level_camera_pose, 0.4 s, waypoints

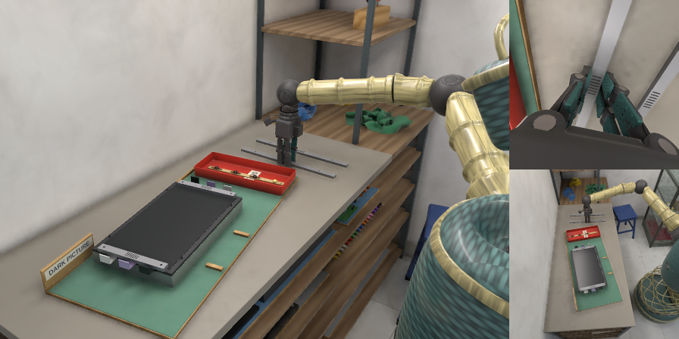R 119 721 1490, 0 100 0, 56 1 83, 19. Camera 741, 1 46 89, 100 -1 0
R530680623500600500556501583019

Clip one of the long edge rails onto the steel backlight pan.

R530677622499600500555500583000
